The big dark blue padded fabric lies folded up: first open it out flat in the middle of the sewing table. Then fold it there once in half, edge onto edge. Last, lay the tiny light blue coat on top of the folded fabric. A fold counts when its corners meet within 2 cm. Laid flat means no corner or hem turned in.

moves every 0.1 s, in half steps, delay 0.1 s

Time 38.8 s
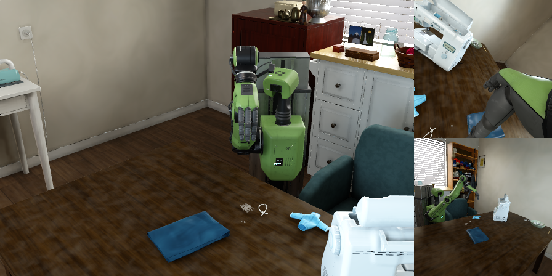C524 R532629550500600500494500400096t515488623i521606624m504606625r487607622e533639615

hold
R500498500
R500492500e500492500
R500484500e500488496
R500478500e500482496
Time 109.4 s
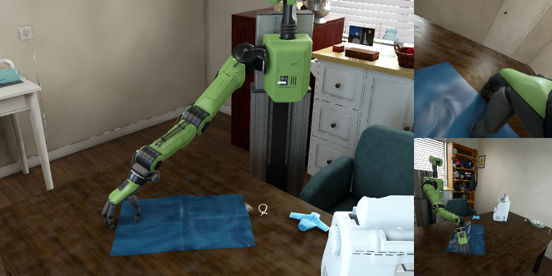C524 R430706543502599490408498462065t515507624i521587626m504587625r488587622e488652622

R506508506t501504501m500495500
R506508508t501504500i500496500r500496500
R504508508500500502500t501503500i500495500m500495500
R504508508t501504500i500497500m500499500r500496500
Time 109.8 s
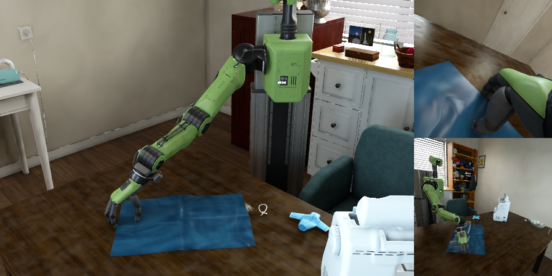C524 R431706543502599490408498462054t514513624i521582626m504582625r488581622e489653623

R506508508t501513499i500493499m500496499r500496500
R506508508500500502500t502521496i500489498m500493498r500496500
R506508508t502521496i500488498m500492499r500496500
R504506508t501516496i500490498m500492499r500494500
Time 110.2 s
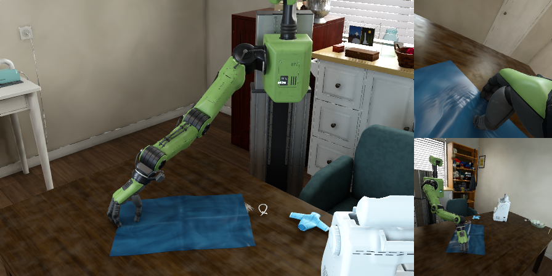C524 R433706544501599489408497462035t515525623i521574625m504577624r488576622e489655625

R504504506t500509498i500492499m500493500r500493500
R506504506498500502500t500506499i500494499m500494500r500493500
R506502504t500505500i500494500m500494500r500494500
R506502504t500505499i500495499m500495499r500495500
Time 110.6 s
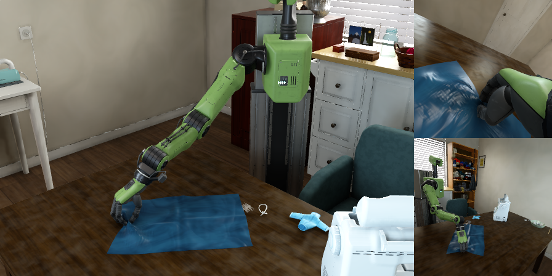C524 R434706545500599489408496461009t516541620i521562623m504568624r488568622e489658627

R506502504498500500500t500505499i500495500m500495500r500496500
R508502504496500502500t500506498i500494499m500495500r500496500
R508502504r500496500
R506502502t501507498i499493498m500495499r500496500
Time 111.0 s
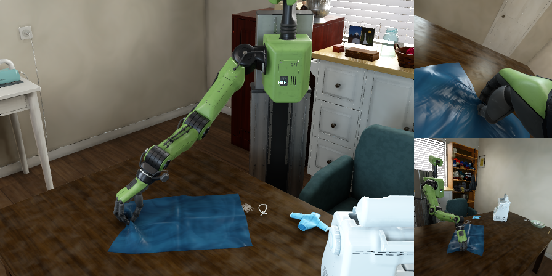C524 R435706546499599487408494462002t516544620i521560624m504563624r488563622e489660630

R506502502t501508498i499492498
R508502502t501508497m500496499r500498500
R508502502t501509497i500491497m500495499r500498500
R506502502r500498500
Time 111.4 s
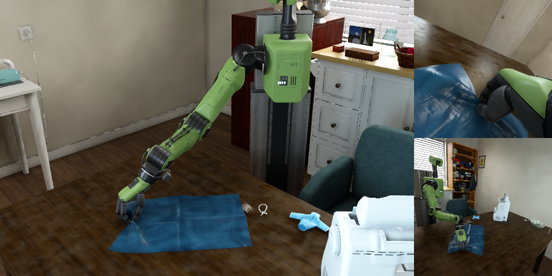C524 R436706546498599487408493462001t516544621i521559624m504561624r488559622e489661631

Rt501510496
R502504500i499490497m500495499r500498500
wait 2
Rt501511495i499489496m501495498
Rr500499500
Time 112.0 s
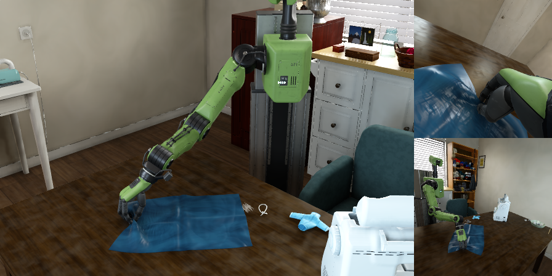C524 R437706546498599487408493462000t517544621i521559625m504559624r488555622e489662632

R502502500
R510488500502498500500t501511496
R520470499504496502500
R530446501506494502500
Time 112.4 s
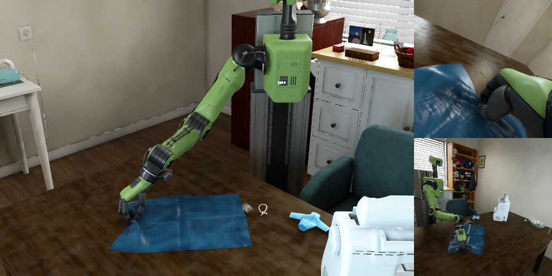C524 R438705546499599487408494461000t516544621i520559625m504557624r488555622e489662632

R536430501506494504500
R536432501506492502500t501509496i500489496m500497499
R532444501504494502500t501511495i500488496
R520468499502496500500
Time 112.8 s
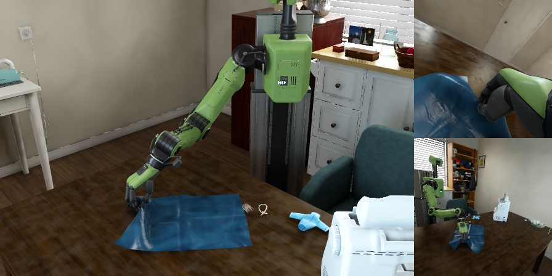C524 R445692547497600491410493457000t516544621i521559625m504557624r488555622e489662632

Rt500506498i500492497m500499500r500499500
Rt499501500i500495498m500500501
R500500498
Ri499494499
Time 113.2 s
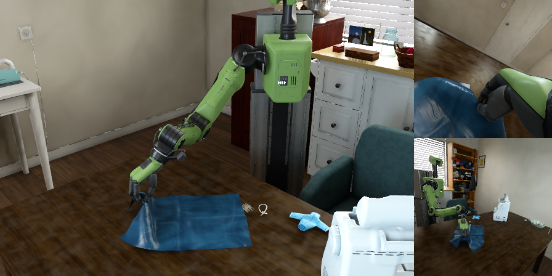C524 R447688547497600492411494455000t516544622i521559625m504557624r488554622e489662631

hold
Rm500499499
Rt501504499r500499500
Ri500495498
hold
Rm500499500
hold
